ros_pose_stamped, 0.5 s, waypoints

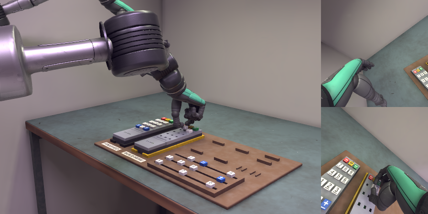R 695 -135 43, 0 1 -100, 100 -3 0, 3, tips 18 33 107, 19 57 109, 6 45 64, -10 43 57, -22 41 52. L 701 126 280, 0 0 -100, -100 0 0, 96, tips 15 12 123, 21 -106 124, 4 -106 125, -13 -107 122, -28 -104 102. Base. Camera -55 -800 378, 67 69 -26, 71 -70 -1
right_pose: {position: {x: 0.6950, y: -0.1346, z: 0.0427}, orientation: {x: -0.719, y: -0.695, z: -0.004, w: 0.004}}
right_gripper: {position: 0.0030}
right_thumb: {thumb_x: 0.0175, thumb_y: 0.0329, thumb_z: 0.1070}
right_index: {index_x: 0.0187, index_y: 0.0572, index_z: 0.1089}
right_middle: {middle_x: 0.0064, middle_y: 0.0446, middle_z: 0.0639}
right_ring: {ring_x: -0.0098, ring_y: 0.0427, ring_z: 0.0572}
right_little: {little_x: -0.0216, little_y: 0.0407, little_z: 0.0521}
left_pose: {position: {x: 0.7010, y: 0.1258, z: 0.2800}, orientation: {x: 0.707, y: -0.707, z: 0.000, w: 0.000}}
left_gripper: {position: 0.0960}
left_thumb: {thumb_x: 0.0151, thumb_y: 0.0120, thumb_z: 0.1231}
left_index: {index_x: 0.0211, index_y: -0.1057, index_z: 0.1242}
left_middle: {middle_x: 0.0040, middle_y: -0.1063, middle_z: 0.1253}
left_ring: {ring_x: -0.0125, ring_y: -0.1069, ring_z: 0.1216}
left_little: {little_x: -0.0281, little_y: -0.1045, little_z: 0.1022}
base: {forward: 0.0000, left: 0.0000, turn_left: 0.000}

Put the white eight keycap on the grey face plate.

right_pose: {position: {x: 0.6955, y: -0.1346, z: 0.0385}, orientation: {x: -0.719, y: -0.695, z: -0.004, w: 0.004}}
right_gripper: {position: 0.0011}
right_thumb: {thumb_x: 0.0175, thumb_y: 0.0329, thumb_z: 0.1061}
right_index: {index_x: 0.0187, index_y: 0.0562, index_z: 0.1089}
right_middle: {middle_x: 0.0065, middle_y: 0.0442, middle_z: 0.0641}
right_ring: {ring_x: -0.0099, ring_y: 0.0429, ring_z: 0.0571}
right_little: {little_x: -0.0211, little_y: 0.0403, little_z: 0.0527}
left_pose: {position: {x: 0.7011, y: 0.1257, z: 0.2799}, orientation: {x: 0.707, y: -0.707, z: 0.000, w: 0.000}}
base: {forward: 0.0001, left: 0.0001, turn_left: 0.000}
